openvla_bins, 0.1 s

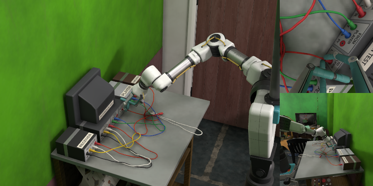R -77 87 2381, -47 62 63, -81 -58 -3, 37, tips 0 53 154, 7 -6 196, -9 -8 196. Base. Camera 1454, -1 -83 -56

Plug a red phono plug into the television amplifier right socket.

132 129 127 128 128 128 54 128 128 128 128 128 128 128 128 128 128 128 128
